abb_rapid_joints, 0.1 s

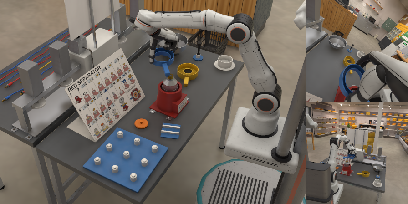R joints -2 22 79 -74 118 79, 611 -114 1032, 3 -2 -100, -41 -91 1, 118, tips 21 -5 177, 34 134 178, 9 134 178, -14 60 80, -31 59 73. Torso joints 424. Base. Camera 52 1395 2086, 28 -71 -65, -93 -37 0
MoveAbsJ [-2.1,22.0,78.6,-73.6,117.7,79.0], vmax, fine, tool0;
g_MoveTo 117.7;
Set_thumb [20.8,-4.7,176.9];
Set_index [33.6,134.2,178.3];
Set_middle [8.8,134.4,178.0];
Set_ring [-14.4,59.8,79.7];
Set_little [-31.2,59.5,72.6];
Set_torso [424.4];
Set_base [0.0,0.0,0.0];

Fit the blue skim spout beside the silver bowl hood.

MoveAbsJ [-2.6,24.1,76.2,-76.5,132.1,83.2], vmax, fine, tool0;
g_MoveTo 102.9;
Set_thumb [21.1,11.0,178.7];
Set_index [32.8,125.3,179.3];
Set_middle [8.9,126.6,178.0];
Set_ring [-14.7,60.2,79.2];
Set_little [-30.6,59.4,72.7];
Set_base [0.0,0.1,0.0];
